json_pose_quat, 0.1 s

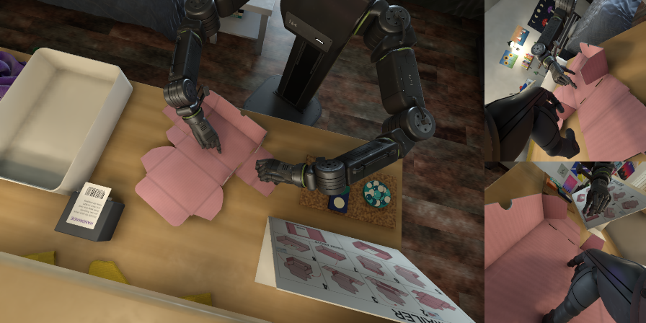R 627 -17 10, 1 -1 -100, 16 99 -1, 60, tips 12 -10 102, 13 89 104, 5 36 62, -8 34 55, -18 33 50. L 620 201 66, 35 -20 -92, -13 96 -25, 19, tips 14 -17 90, 14 -62 91, 5 -37 62, -8 -34 56, -18 -33 50. Base. Camera 815 220 711, -28 -15 -95, -63 77 6
{"right": {"position": [0.627, -0.017, 0.010], "rotation": [0.003, 0.080, 0.997, -0.005], "gripper": 0.060, "thumb": [0.012, -0.010, 0.102], "index": [0.013, 0.089, 0.104], "middle": [0.005, 0.036, 0.062], "ring": [-0.008, 0.034, 0.055], "little": [-0.018, 0.033, 0.050]}, "left": {"position": [0.620, 0.201, 0.066], "rotation": [0.168, -0.084, 0.975, -0.116], "gripper": 0.019, "thumb": [0.014, -0.017, 0.090], "index": [0.014, -0.062, 0.091], "middle": [0.005, -0.037, 0.062], "ring": [-0.008, -0.034, 0.056], "little": [-0.018, -0.033, 0.050]}, "base": [0.000, 0.000, 0.000]}

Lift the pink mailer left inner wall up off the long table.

{"right": {"position": [0.626, -0.017, -0.003], "rotation": [0.001, 0.081, 0.997, -0.001], "gripper": 0.045, "thumb": [0.017, -0.005, 0.103], "index": [0.014, 0.090, 0.103], "middle": [0.005, 0.036, 0.063]}, "left": {"position": [0.598, 0.232, 0.043], "rotation": [0.092, -0.026, 0.987, -0.127], "index": [0.013, -0.062, 0.091]}}
